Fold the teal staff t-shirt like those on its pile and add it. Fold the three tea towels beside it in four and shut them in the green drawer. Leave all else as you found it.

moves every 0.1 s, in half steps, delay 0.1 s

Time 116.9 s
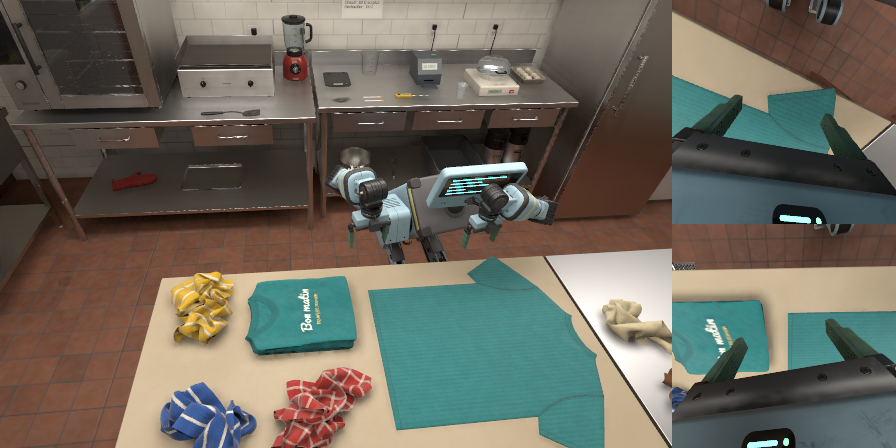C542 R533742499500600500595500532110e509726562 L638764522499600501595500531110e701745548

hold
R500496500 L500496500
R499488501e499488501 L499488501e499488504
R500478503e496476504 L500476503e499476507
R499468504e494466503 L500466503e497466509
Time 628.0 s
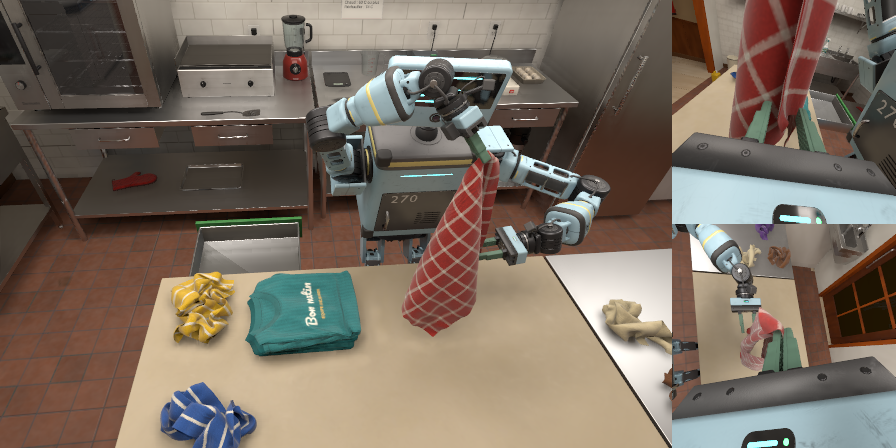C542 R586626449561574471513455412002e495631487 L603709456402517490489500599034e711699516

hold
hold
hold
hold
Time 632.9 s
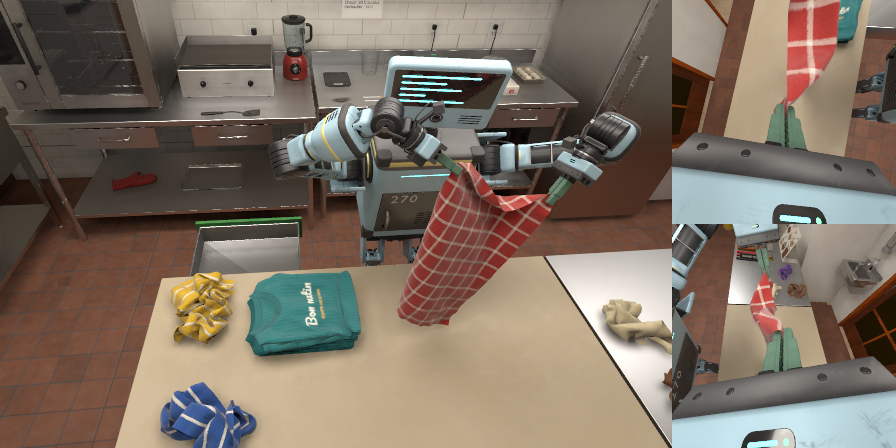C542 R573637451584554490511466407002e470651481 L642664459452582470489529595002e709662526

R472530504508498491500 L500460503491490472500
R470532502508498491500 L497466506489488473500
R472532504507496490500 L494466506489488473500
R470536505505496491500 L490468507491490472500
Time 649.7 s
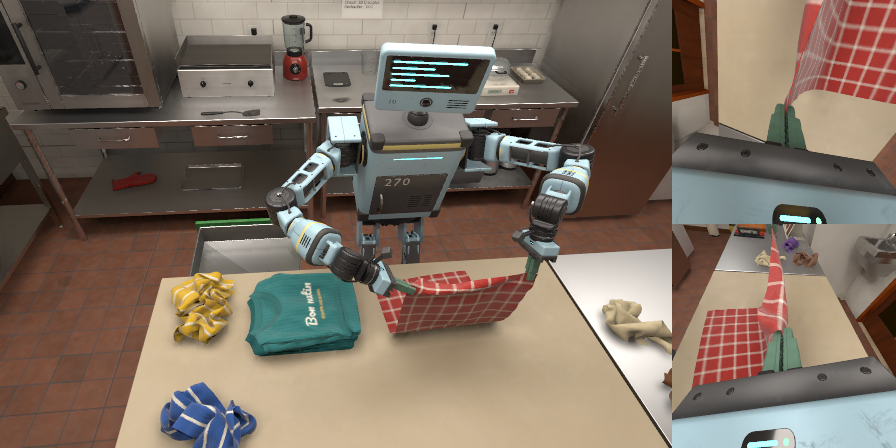C542 R558729434589545496510471405002e463704496 L644725443496595470489529595002e691673522

R501532484504502501500 L501532484
R501518493 L501518493501500501500
hold
hold
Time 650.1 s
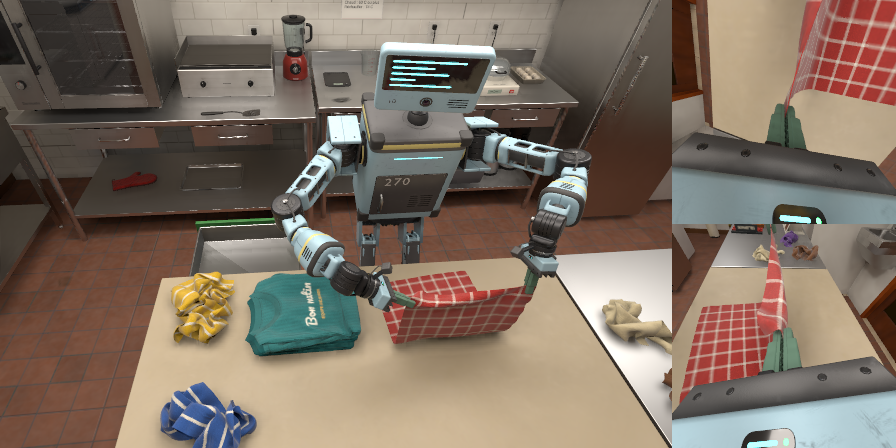C542 R558736430589545497510474404002e467708495 L645733439496596473489526596002e689676519

hold
hold
hold
hold
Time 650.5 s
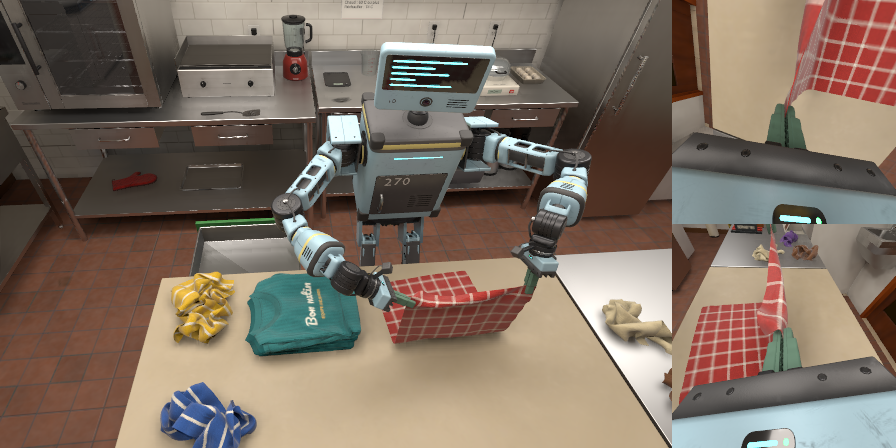C542 R558736430589545497510474404002e467708495 L645732439496596473490526596002e689676519

hold
hold
hold
hold
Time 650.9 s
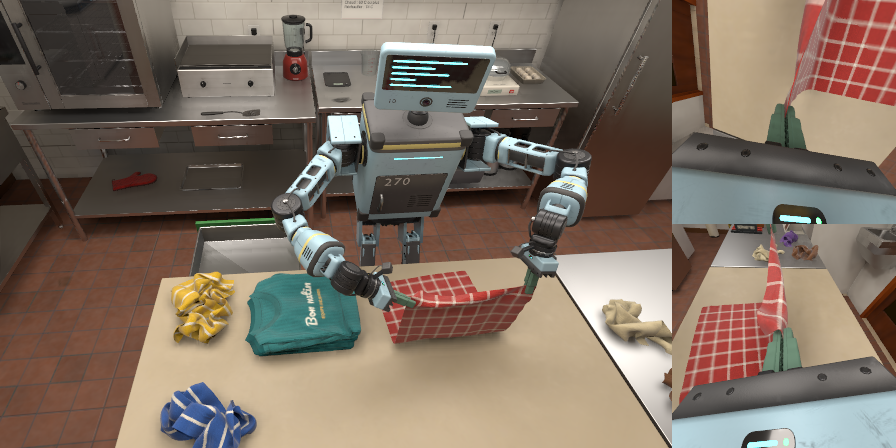C542 R558736430589545497510474404002e467708495 L645732439496596473489526596002e689676519

hold
hold
hold
hold
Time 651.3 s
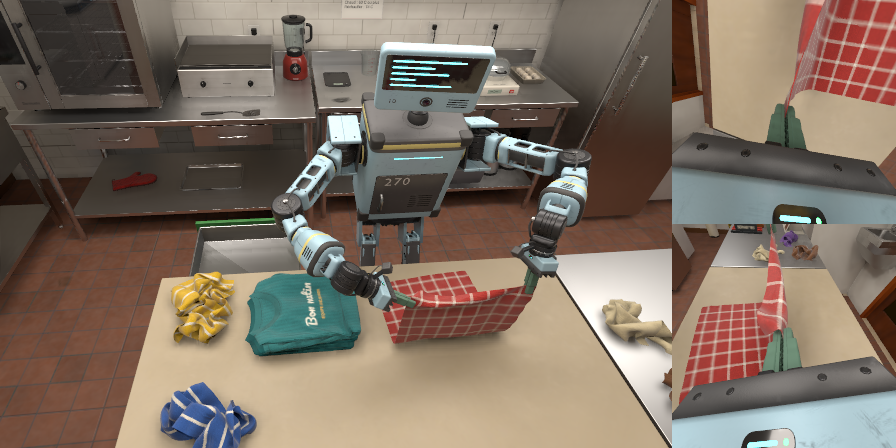C542 R558736430589545497510474404002e467708495 L645732439496596473489526596002e689676519

hold
hold
R499504507499498501500 L499504513
R496510516496498502500 L496508527500498500500
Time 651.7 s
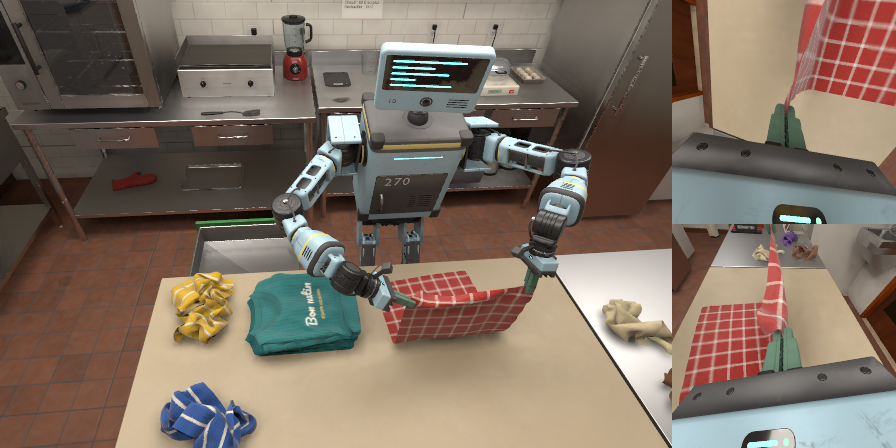C542 R558736430589546497510474404002e467708495 L645732440496596473490526596002e689676519

R494516524494500503500 L494512541497498500500
R492520531493500504500e471494516 L491516553497498500500
R491522536492500506500 L490518557497496500500
R492524537492500506500 L490522554497496500500
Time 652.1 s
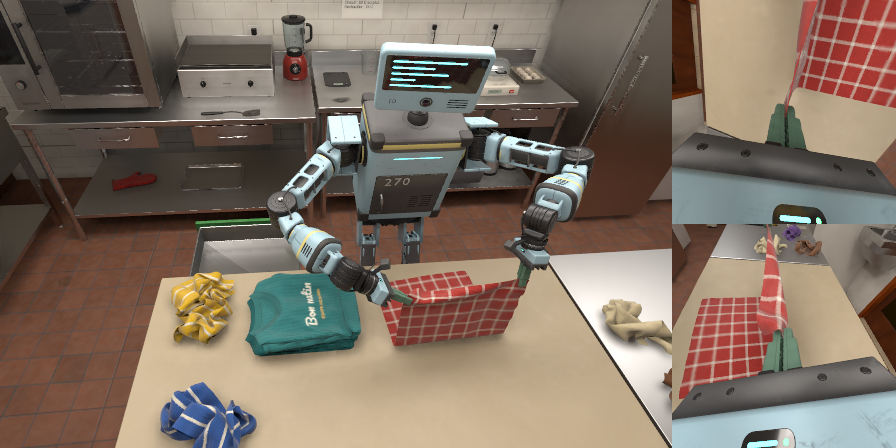C542 R557740436588548495511470405002e463708497 L643736449496596471488528595002e694676523

R491526538493500504500 L490522554496498502500
R493528540494500506500 L490526554497498500500
R493524540494500506500 L491528553e518504522
R491524541496500504500 L490528551499498501500e516504521
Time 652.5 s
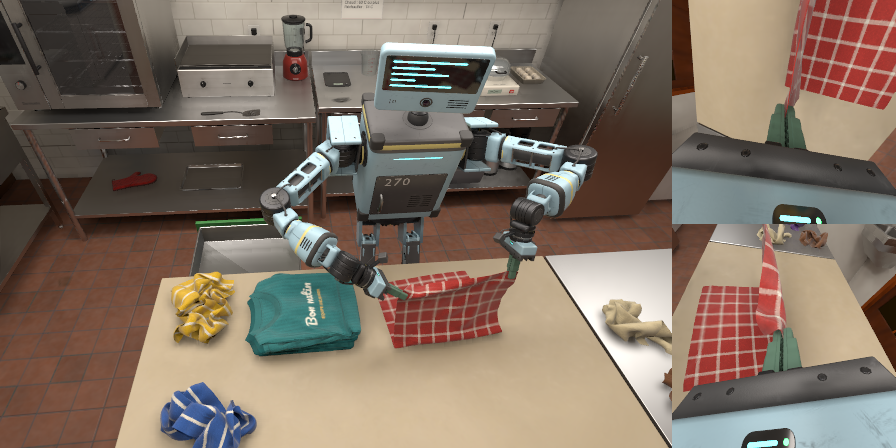C542 R556746445585552492513465407002e456708502 L641741461497595468486531594002e699679529

R490526543497500506500 L489530550
R491530544497500506500 L490534551500498500500
R491524541494502506500 L490530548497498500500
R491530541496502507500 L491536547
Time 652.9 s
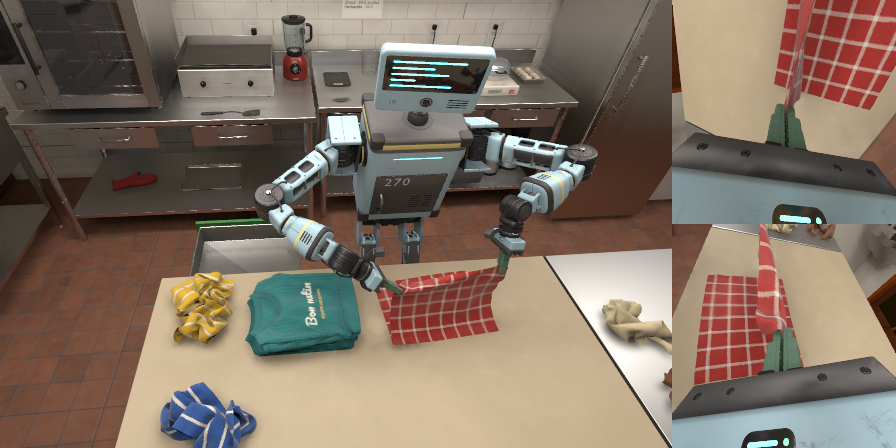C542 R554752454583555490514463408002e451708507 L639747473497594467484532593002e702681533

R493530540497500506500 L491538547500498500500
R493534540497500506500 L491538544500498500500
R491538538496502507500e489492512 L490540543500498500500
R491540536497502509500e492490509 L491544541500498500500
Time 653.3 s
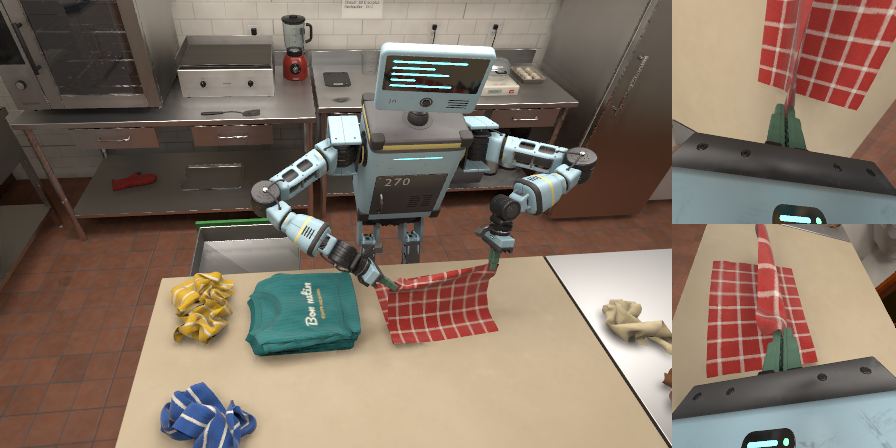C542 R552759463580558488515461409002e447707510 L636756483497594466483533593002e704685536

R492540534497502509500e494494506 L493546540
R494544533497502509500e497500503 L492548537500498500500
R492544531497502509500e499502501 L492548534
R494544530499502510500 L494548533500498500500
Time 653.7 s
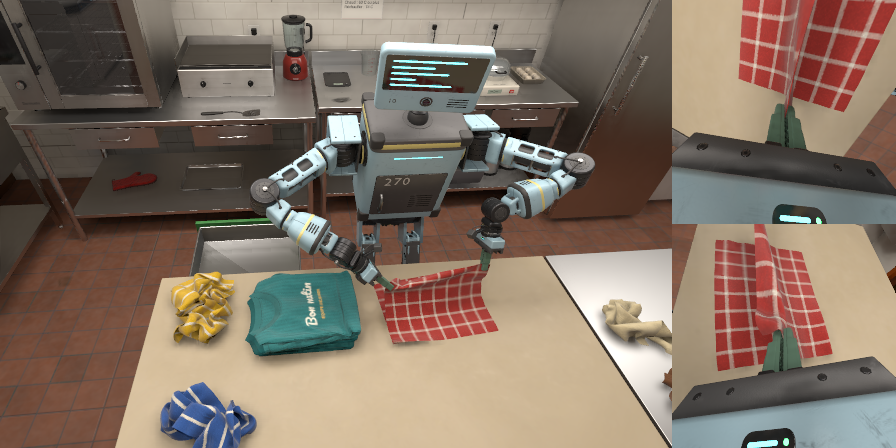C542 R551769471576563485516460410002e446706512 L635766491498594466482533593002e705690536

R495544528499502510500 L492550531e494526492
R494542527500502508500 L492552531499498499500
R492542526500504508500 L492552528497498497500
R495538523502504510500 L492550526496498499500
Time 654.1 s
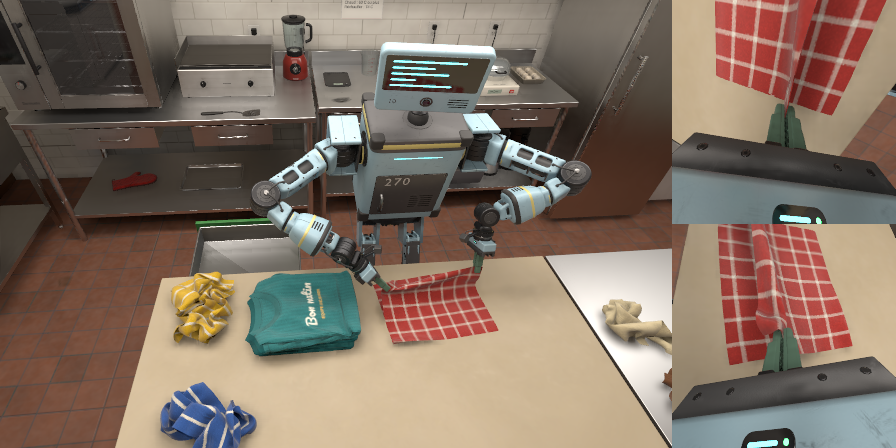C542 R549778477571568484517461409002e446708512 L633778499499594465481534592002e704697534

R496530518502502510500 L495542520496498499500
R497522511502500507500 L498530514
R497512506 L497516506
hold
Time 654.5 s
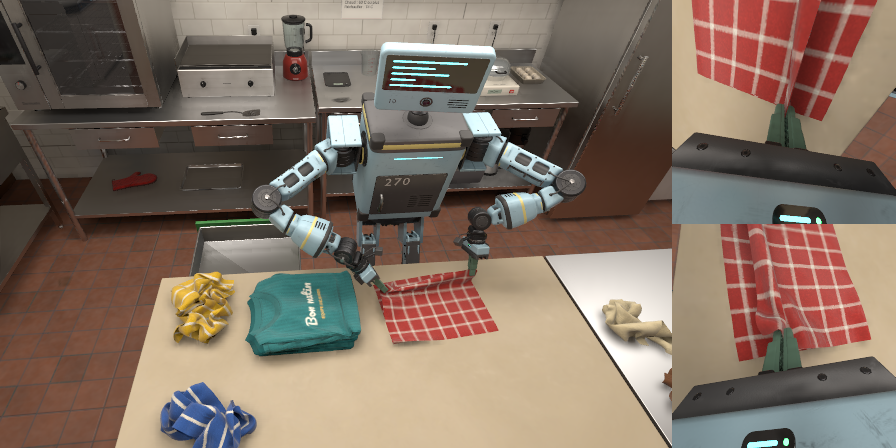C542 R549784481567573484518463409002e447712513 L632786503500593463481536591002e702704533

R500500500
hold
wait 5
R499502504 L501502501
R499506507 L502504504
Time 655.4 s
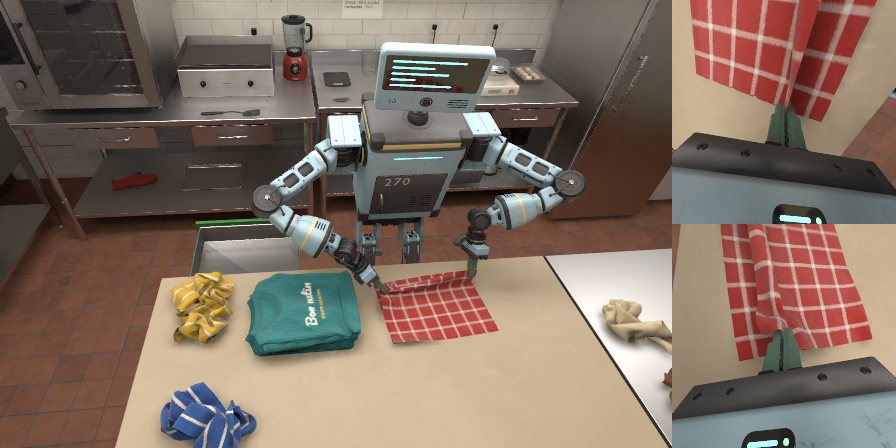C542 R549785481567573484518463409002e447713513 L632786502500593463481536591002e702705532

R497510511 L499510507
R499512513 L499514507503498500500
R499514510499502501500e500506503 L500516506
R500518506 L499516504504500501500
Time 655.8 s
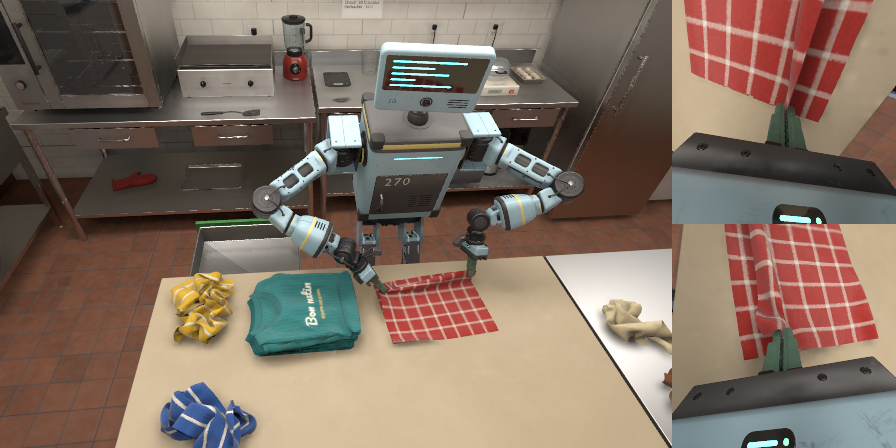C542 R548786483567573484518463409002e446714514 L632788504501593464480536591002e702706532

R501518501497502503500 L499518501
R503516494494502503500 L500518500e494504492
R503512491494502503500 L500514500
R501510493 L500508497
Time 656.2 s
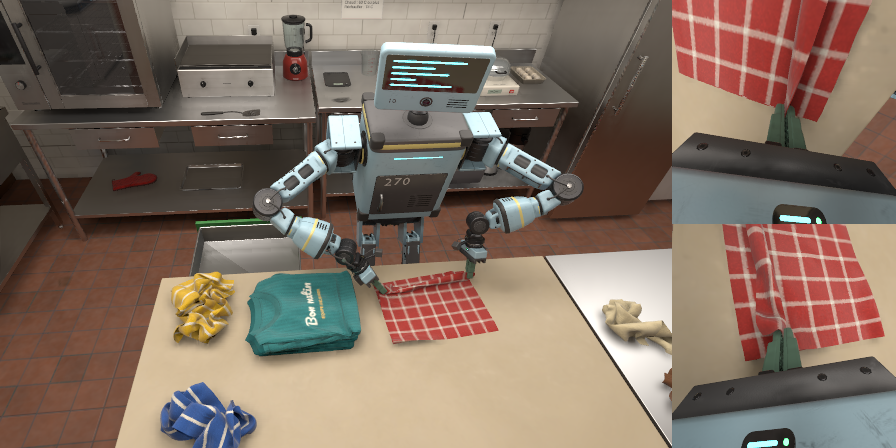C542 R548790483565574481517461409002e447717514 L632792504500594466480534592002e701707532

R501504496499500501500 L501504499
hold
hold
hold
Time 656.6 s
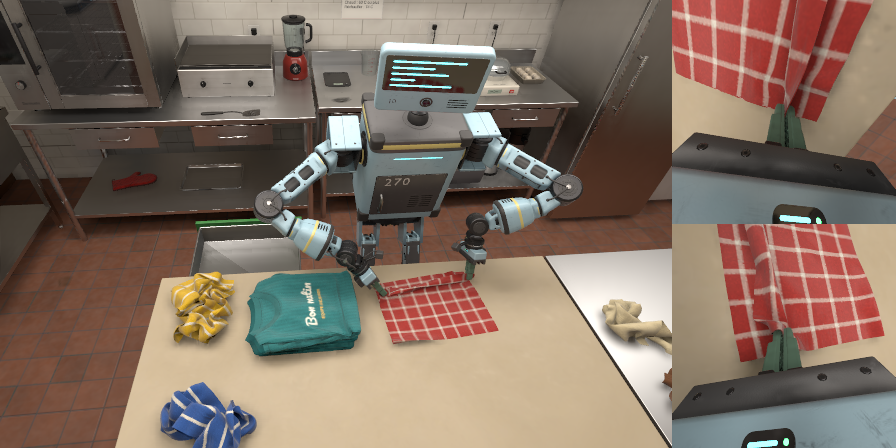C542 R549792482564574480517460410002e448718514 L632793504500594465480534592002e701707531

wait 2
R499500501500500500510 L500502503500500500510
R499498504500500500515 L499502504500500500514
R497498509 L499500507
R497498509500500500505 L497498509500500500506
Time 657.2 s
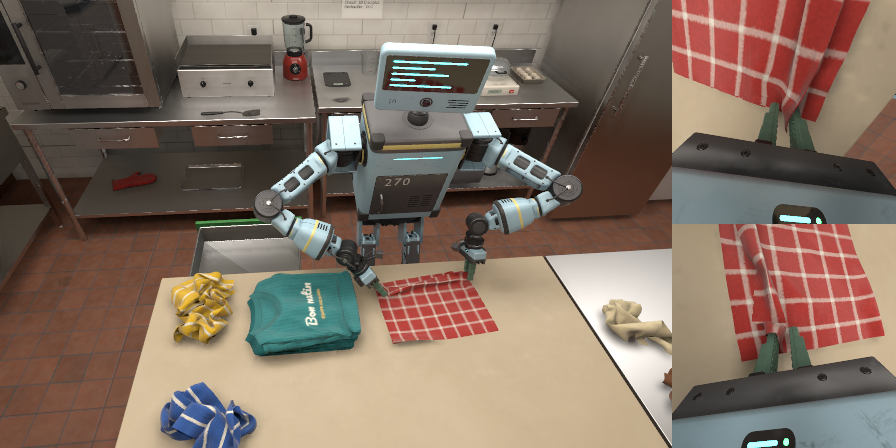C542 R548791483564574480517460410017e447718514 L632793505500594465480534592016e701708531

R496498507 L499500507
R494498506 L500500506501500499500
R490494507501500501500 L502494507503500500500
R483490509503502503505 L502486510504500501505
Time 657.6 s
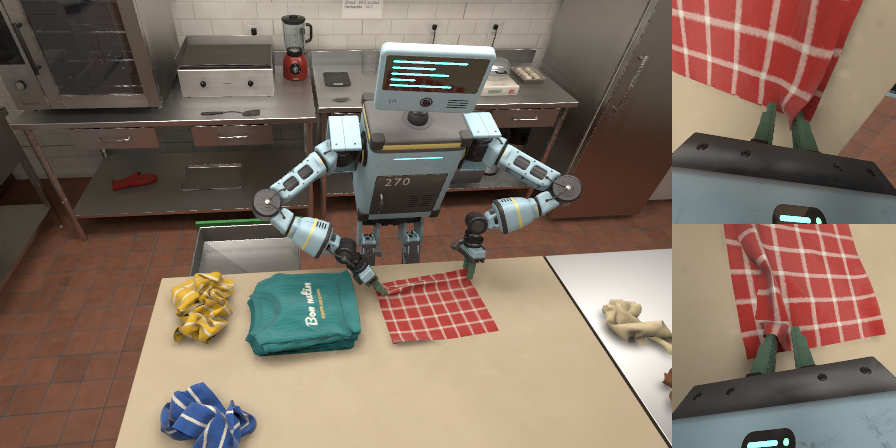C542 R547791485564574480517461410022e446718516 L632793506501594466480533592022e701708532

R476482511504502507500 L503478511507500501500
R471476511506502508505 L505472513511502500505
R475470509507502513500 L504466510514504500500
R482466505509502517504e497466492 L502464507516504498503
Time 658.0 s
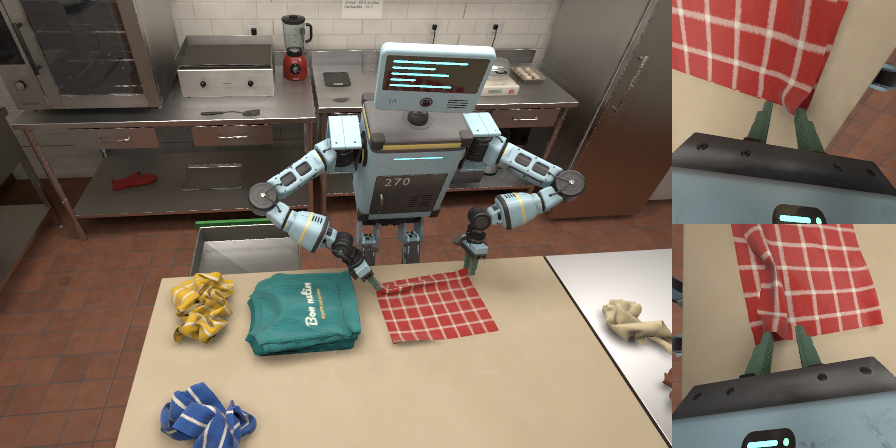C542 R542786487560578482518465408032e443714518 L632787509500596472481527594032e702705533

R491464497508500521500 L499466501516504498500
R498464493508498524503 L496468496516506498504
R505466489508498524500 L494470489517508497500
R508464486505500524500 L494470486514508497500
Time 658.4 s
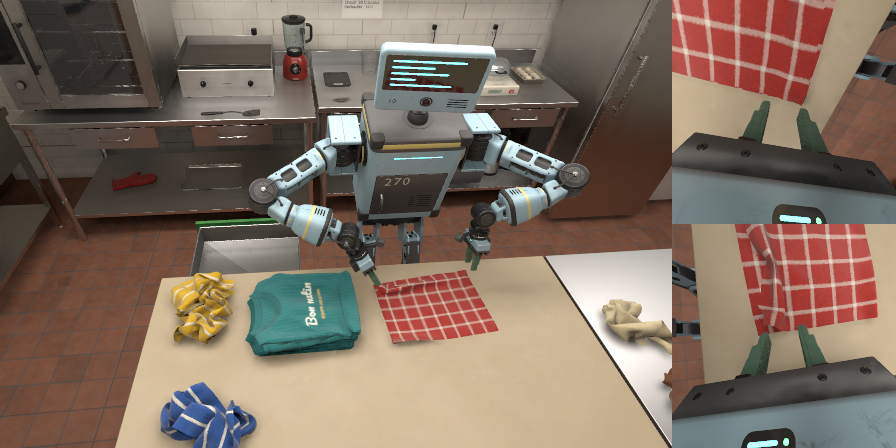C542 R540778487546588487523474406039e444707514 L632780509500599484485516598039e702698532

R508472486505500518500 L493476487510504498500e487474482
R507482490503498511500 L494484492507502498500
R506490494502500507500 L496492496504502498500
hold
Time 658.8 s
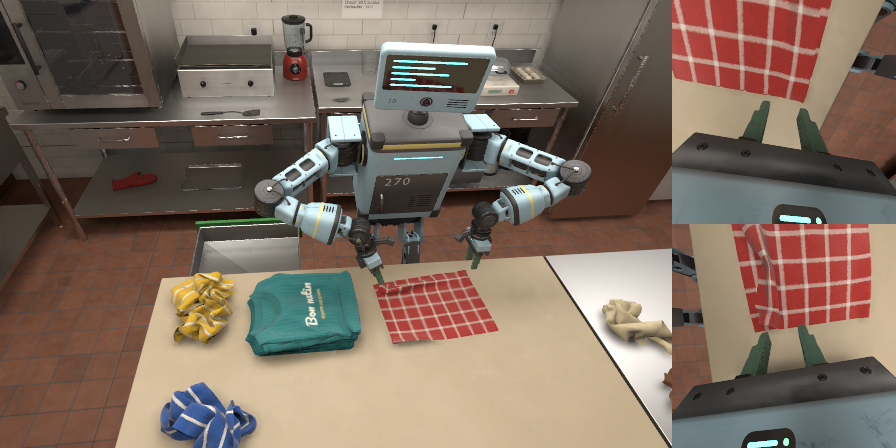C542 R542773484536593491527480406039e450704507 L630775506501600491489509599039e700692528

R500500500500500500500
R499500499
hold
R500500500 L500500497500502500500
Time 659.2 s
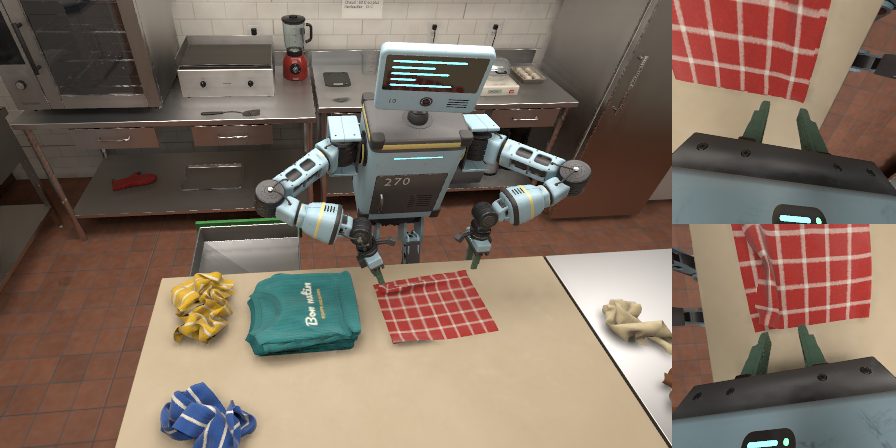C542 R542773484535593491527481406039e451703506 L630775506501600491489509599039e699692528

R504500507499492501500 L498500484500508500500
R510500515497484506503 L495500470503514500503
R516502521495476509500 L489500454504524498500
R522502526495470511500 L484500441504532498500
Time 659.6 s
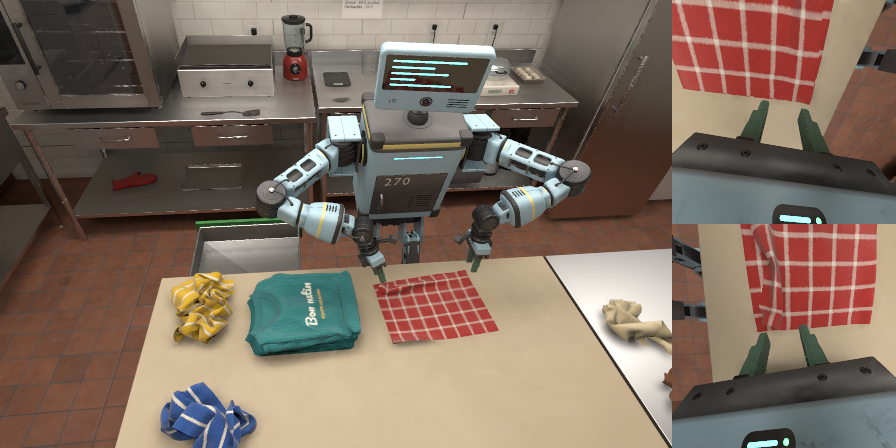C542 R544773486533594492535480408042e452703505 L630775502501600493497507600042e698692526

R523502531493468513500e539492468 L483500437503536500500
R526502530493468513500 L483500437503536500500
R528502526493468513500 L483500440504534498500
R528502526495468514500 L480498443504534498500
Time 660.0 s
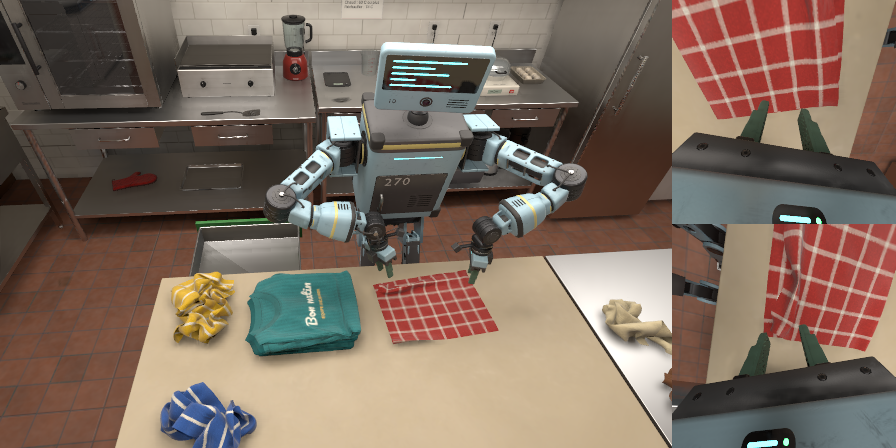C542 R549773492526597495558480421042e460702498 L626775488500600496524504597042e692691519

R529502525496468513500 L479500444504536498500e462494467
R532502522495468511500 L477500445503536500500e460496467
R533504518495468511500 L476500447503534500500
R536504515495466511503 L475498448503534500503
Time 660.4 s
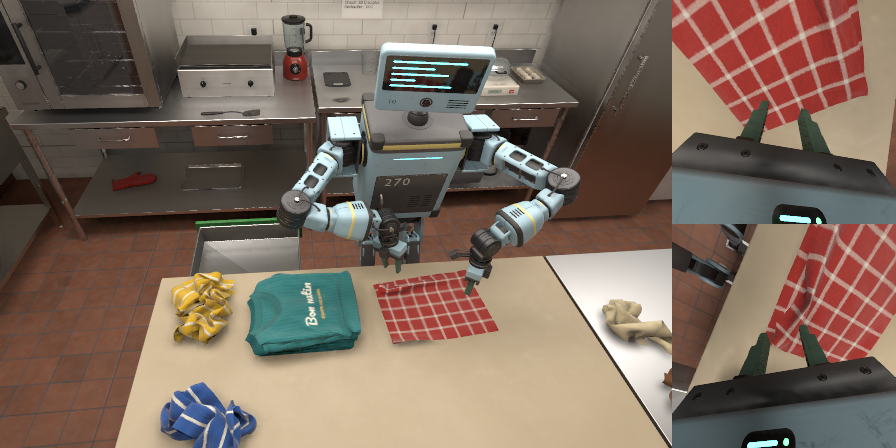C542 R556774497517598496577484439042e471702491 L621775475500600499549501587042e683690512

R539504515497466509500e560490477 L475502451501536499500
R539506515499466507500 L472504451500536500500
R539508515499466507500 L471506453500536500500
R540512516499468507500 L472508454500536500500
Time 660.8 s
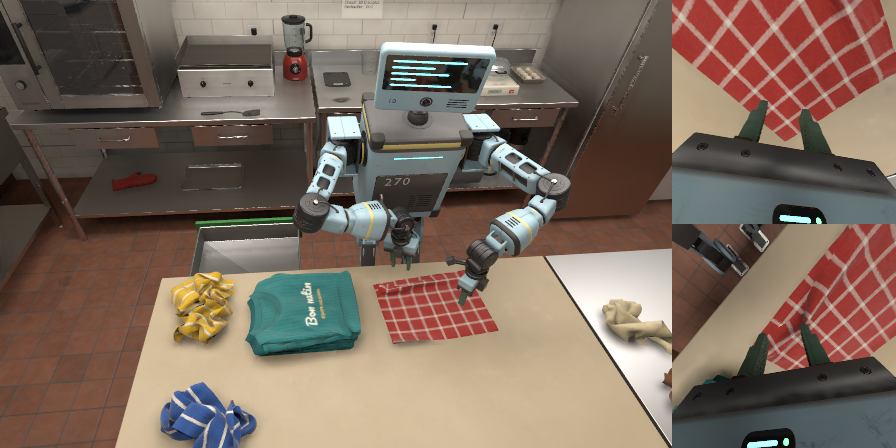C542 R564775500511599498592489461045e485700486 L615776464500600501570500571045e674691506

R543512516499468507500 L469506454499536499500
R544514514499466507500 L468510456499536499500
R544514514499466507500 L465512456499536501500
R544516514499466507500 L466512457499534501500
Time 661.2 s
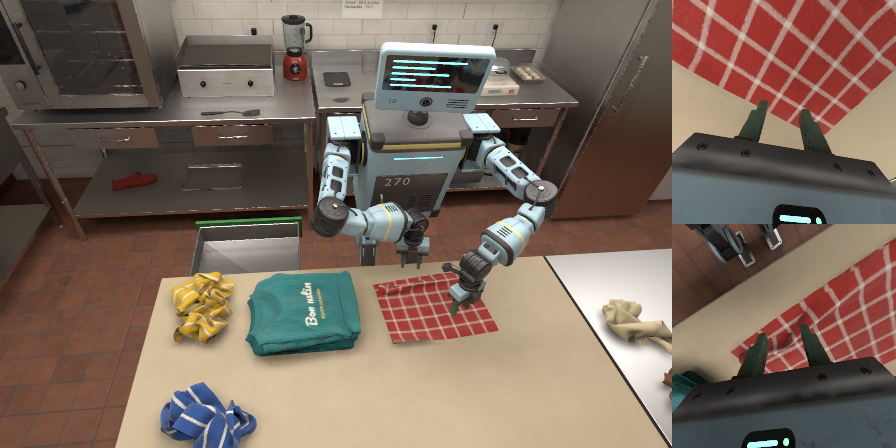C542 R574778503506600500599494486045e499701483 L608778454500600500587500549045e664695501

R546518513497466506500e565502498 L465512458500536500500
R546518510499468504500e562502501 L465514461499534499500
R538514509499474504500 L470512471499528499500
R528510508499482504500 L478506479500520500500
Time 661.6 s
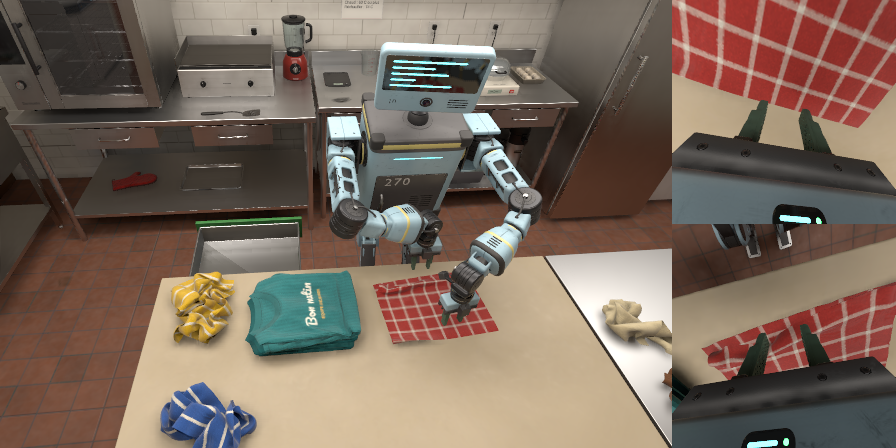C542 R584782506502600500599498512045e513702483 L600781446500600500597500525045e652700498

R513504504500490503500 L488504489499510501500
R504502501
R500500500
hold
hold
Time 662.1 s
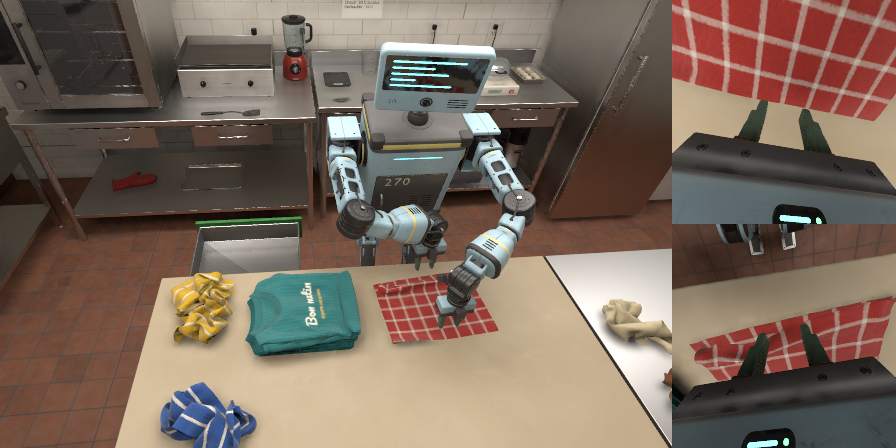C542 R587783507500600500598500518045e519703483 L598782444500600500598500518045e647701497

hold
R500518497 L500518500
R500534497 L500538500501500499500
R500542500 L500548500
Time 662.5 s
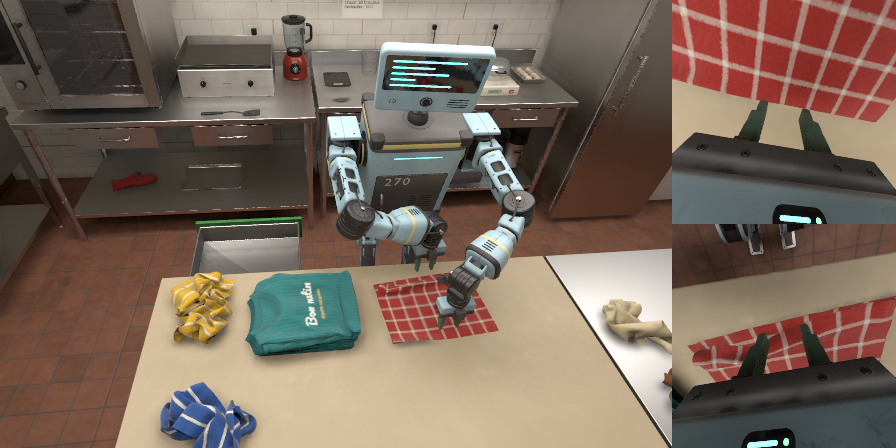C542 R587785506500600500598500518045e519704483 L598784444500600500598500518045e647702497

R501536499 L499542499
R500524500 L499526499
hold
hold
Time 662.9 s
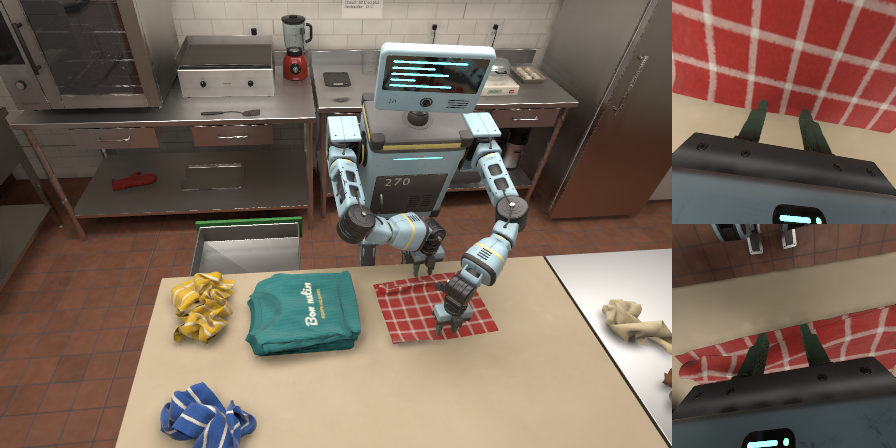C542 R587792506500600500598500518045e519709484 L598791443500600500598500518045e644708498

hold
hold
R500502500 L500504500
R500506500 L500508500500498500500
R500510500501498499500 L499510501
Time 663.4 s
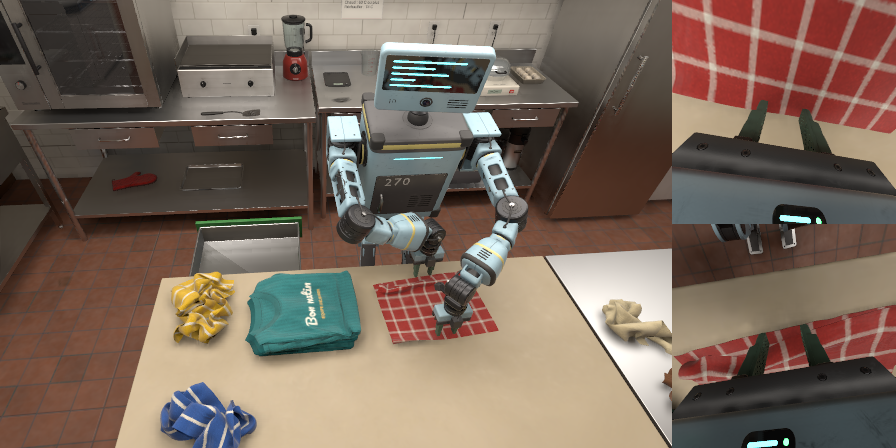C542 R587792506500600500598500518045e519709484 L598792443500600500598500518045e644708498

R501510501 L500510500
R500510500 L500510500
R500510500 L500512500
R500510500 L500512500
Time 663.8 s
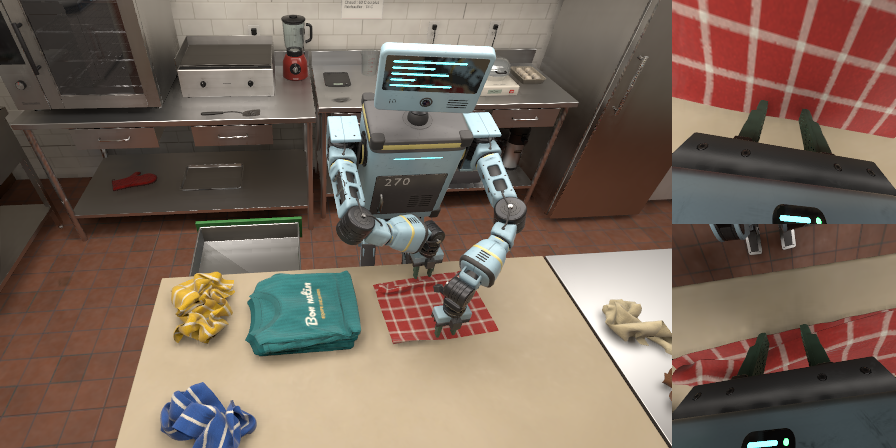C542 R587794506501600500598499519045e519711485 L597794444500600500598500519045e643709498

R501510501 L500510500
R500508500 L500508500
R500500500 L500500500
hold
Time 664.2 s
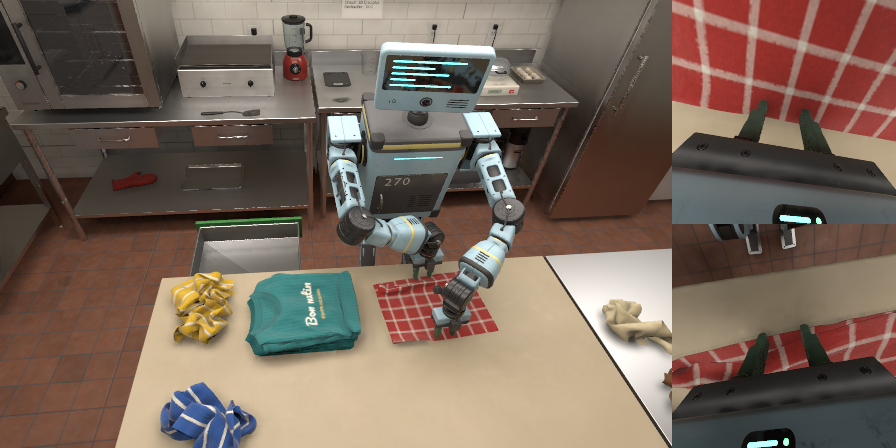C542 R587795506500600500598500519045e519712485 L597796444500600500598500519045e642711498

hold
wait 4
R500502500 L500502500
R500504500 L500506500
L500508500
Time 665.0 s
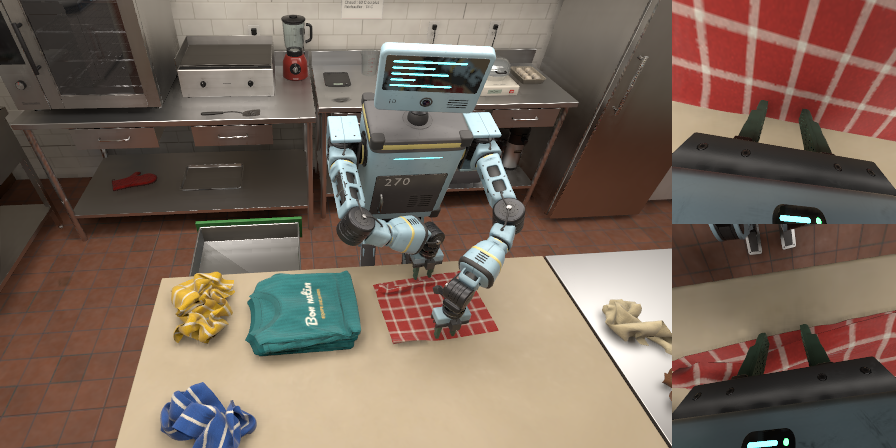C542 R587795507500600500598500519045e519712485 L597796444500600500598500519045e642710498

R500506500 L500510500
hold
L500508500
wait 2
L500506500
R500506500501500499493 L500506500500500500493
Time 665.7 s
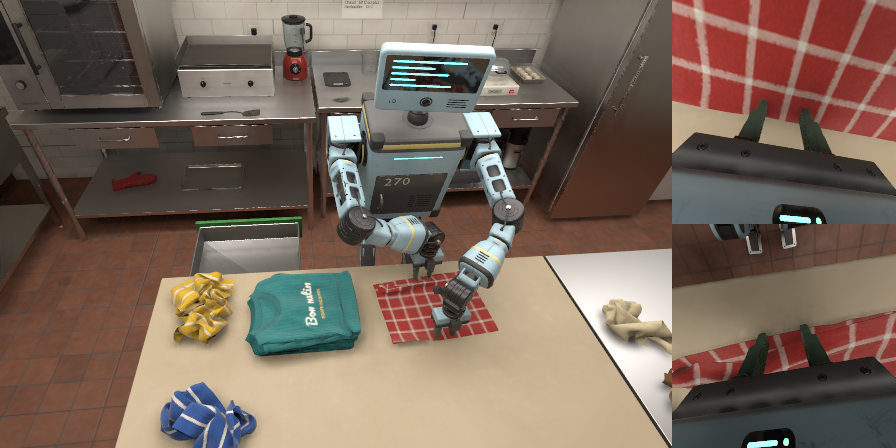C542 R587796507500600500598500519045e520712485 L597796444500600500598500519045e642711498

R500504500
hold
hold
R500506500500500500497 L503506500500500500497
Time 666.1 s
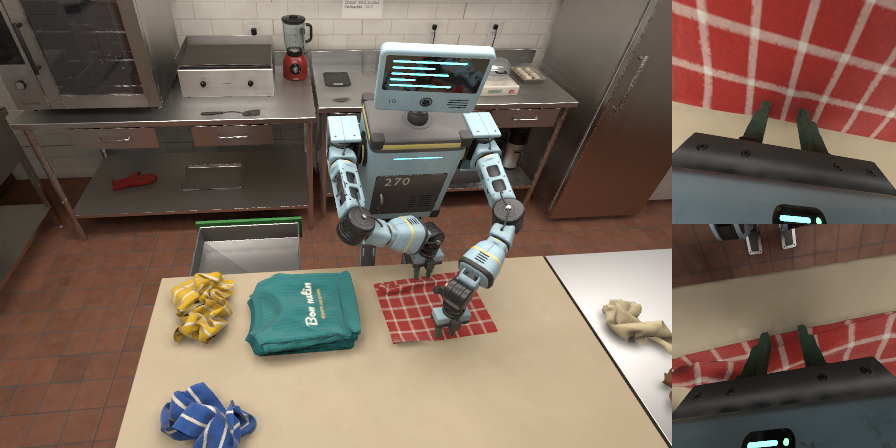C542 R587796507500600500598500519038e519712485 L597796444500600500598500519038e642711498

hold
R500504500501500499494 L500508500500500500494
hold
R500506500500500500496 L500508500500500500495
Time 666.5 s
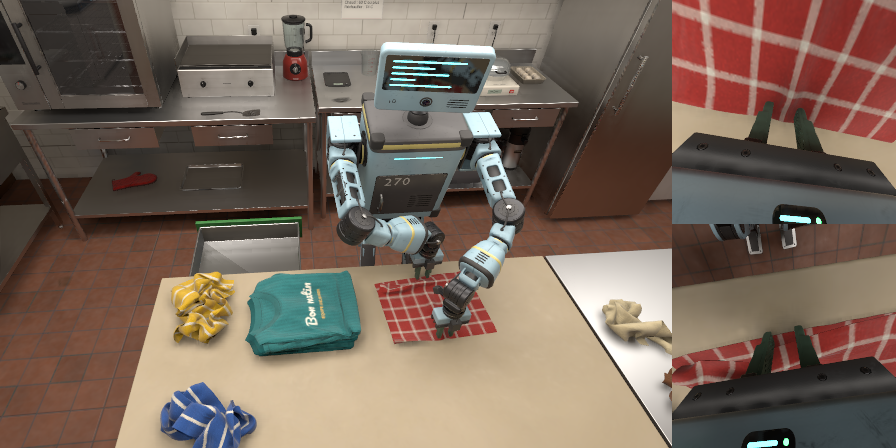C542 R587796507500600500598500519030e519712485 L597796444500600500598500519030e642711498

hold
R501506501501500499495 L501508501500500500495
hold
R500506500500500500495 L500506500500500500495
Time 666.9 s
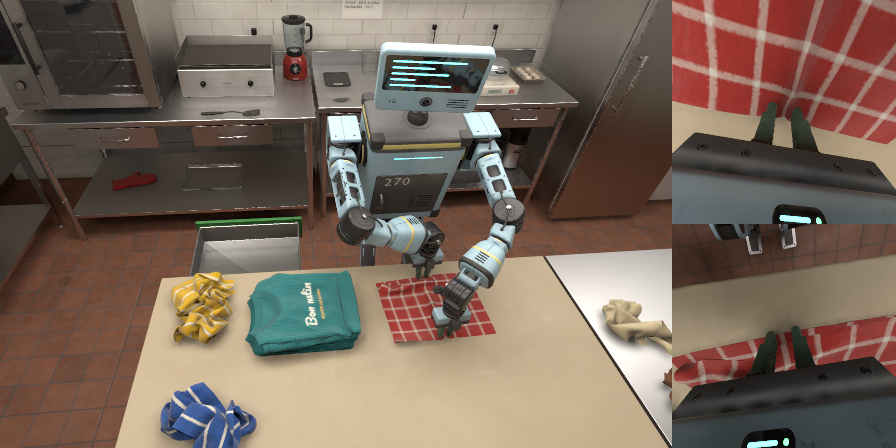C542 R587796507500600500598500519022e519712485 L597796444500600500598500519022e642711498

hold
R501504499501500499494 L501508501500500500495
hold
R500506500500500500494 L500508500500500500494
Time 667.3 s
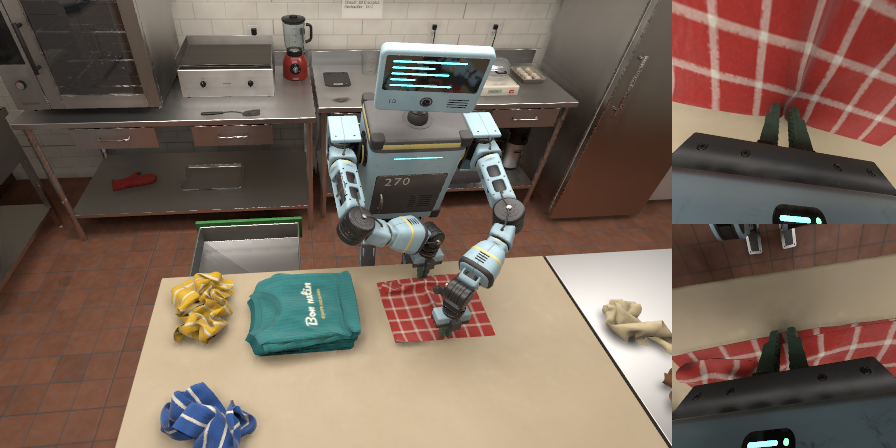C542 R587796507500600500598500519012e519712485 L597796444500600500598500519013e642711498

R500506500500500500494 L500508500500500500494
R501506501500500500495
L501508501500500500495
hold
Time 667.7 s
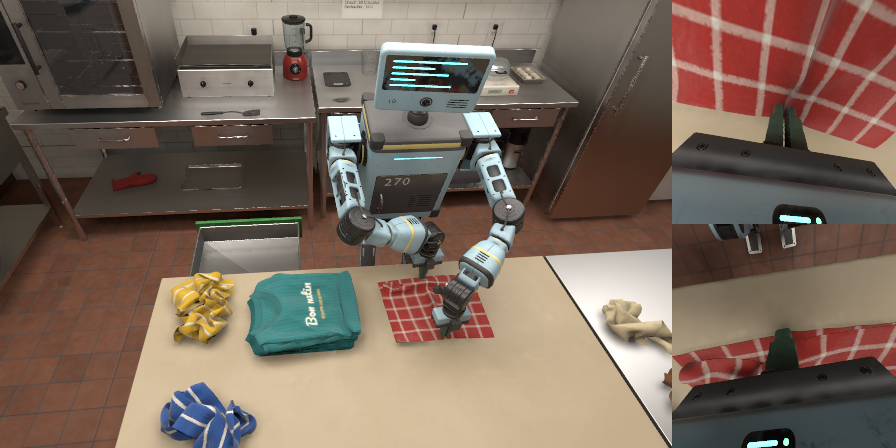C542 R587796507500600500598500518000e519712485 L597796444500600500598500519003e642711498

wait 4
R500504500
hold
R500506500
hold
hold
R500498500500500500510
R500494500501500499513
R503486500
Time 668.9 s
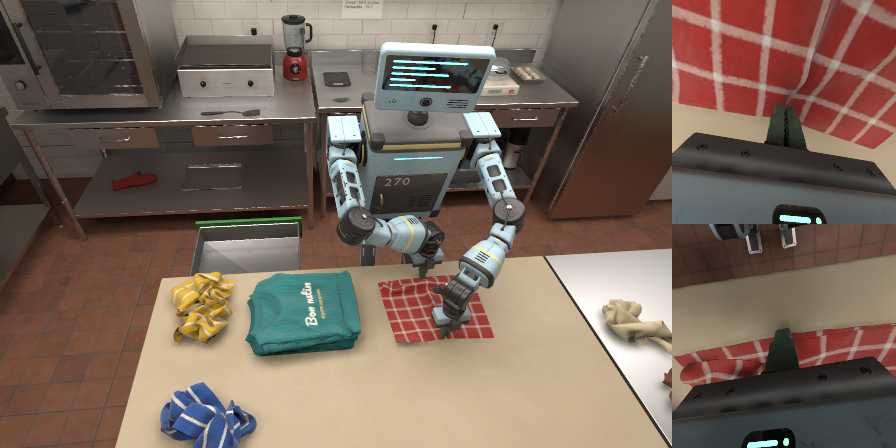C542 R587795507500600500598500519005e519712485 L597796444500600500598500519003e643711498

R506478500500500500521
R508476500
R510478498501500501515
R510482498
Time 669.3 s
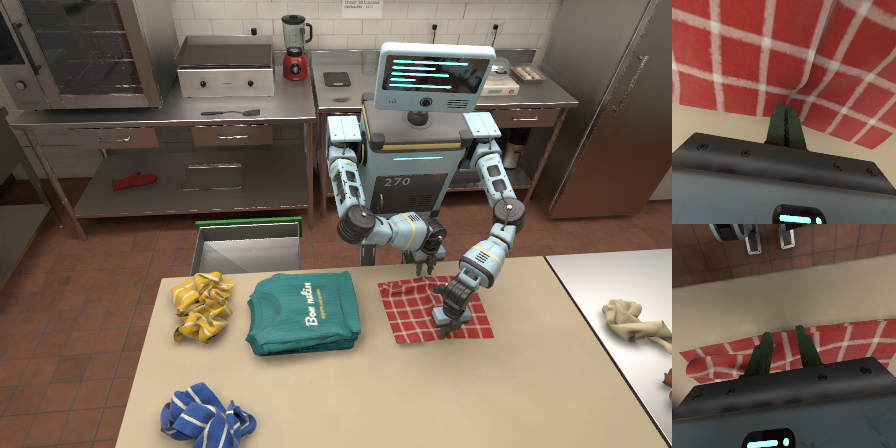C542 R588791507500600500598500518040e520710484 L597796444500600500598500519003e643711498

R508488497
hold
R501500499
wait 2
R499502499500498500500
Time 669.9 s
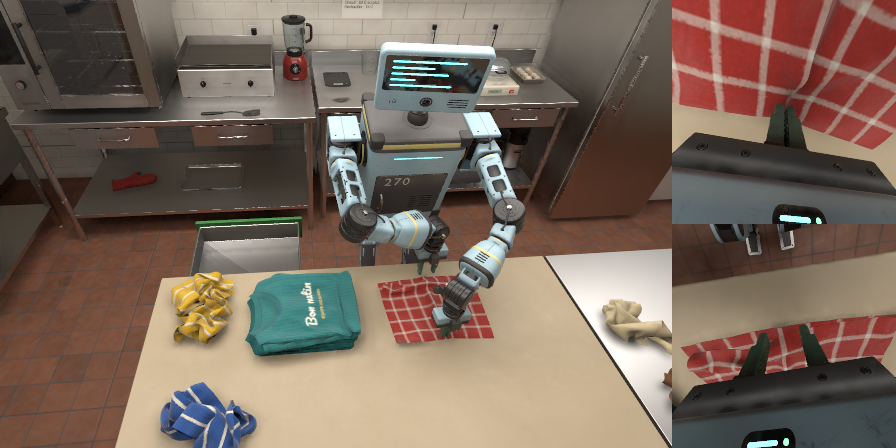C542 R589788506500600500598500518042e521708484 L597796444500600500598500519003e643711498

R497506497500496500500
R496510496500496500500
R497512497500494500500
R497512497500494500500
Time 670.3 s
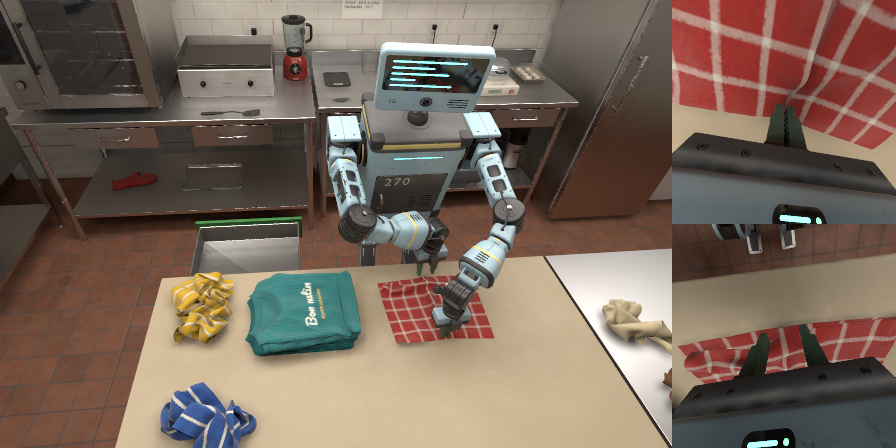C542 R589790506500600500598500521042e520709484 L597796444500600500598500519003e643711498

R497512497500494500500
R498512496500494500500
R498510496
R499510499
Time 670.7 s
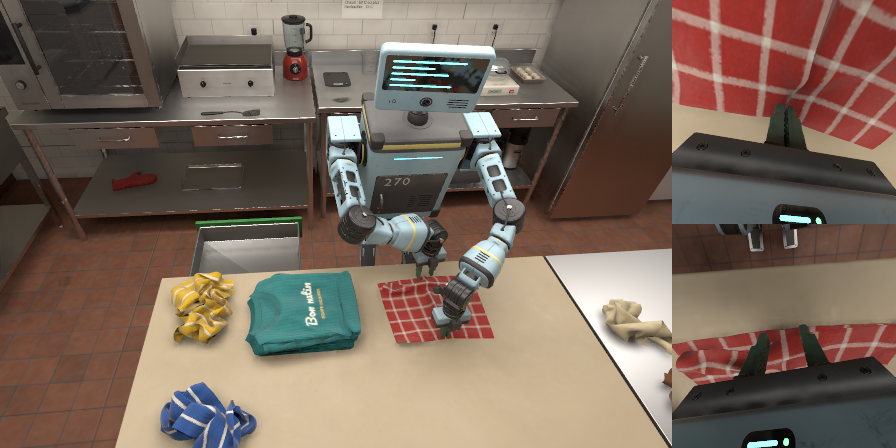C542 R588792505500600500597500526042e520710485 L597796444500600500598500519003e643711498

R500512500
R500512500499498499500
R500512500
R500512500
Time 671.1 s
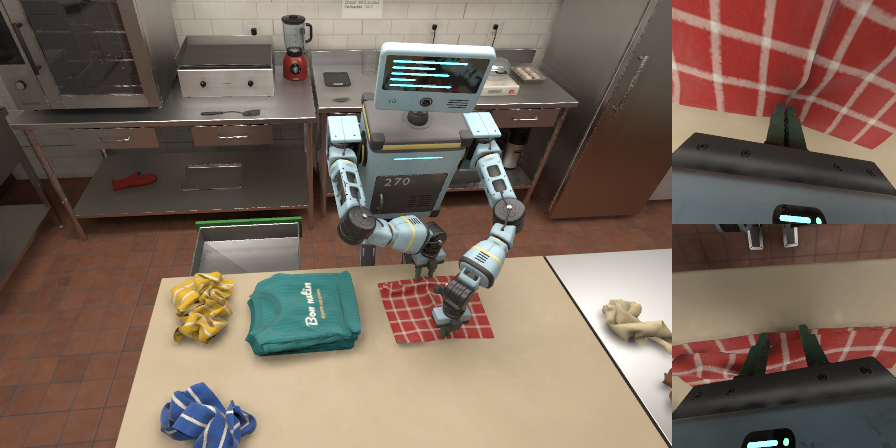C542 R588795505501600500596500527042e520711485 L597796444500600500598500519003e643711498

R501512499
R500500500500500500497 L500500500
R500500500500500500508
hold
